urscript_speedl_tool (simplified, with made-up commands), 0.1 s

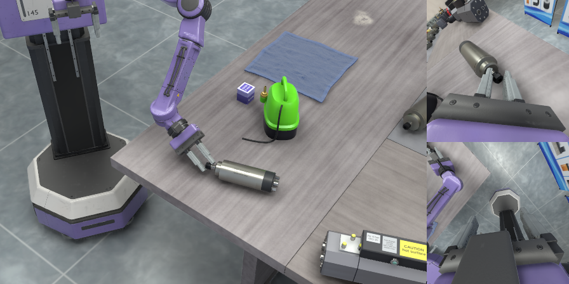R -355 851 1286, 0 100 0, -95 0 -31, 94. L 1 1221 1155, 63 46 -62, -75 58 -33, 25. Camera 2007, 1 70 72, 100 -2 0

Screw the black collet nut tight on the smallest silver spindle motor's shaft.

right: speedl(in_tool([0.000, 0.000, 0.000, 0.00, 0.00, 0.00]), a=5)
right: rq_move(0)
left: speedl(in_tool([-0.001, -0.004, 0.001, 0.04, 0.04, -0.03]), a=5)
left: rq_move(197)
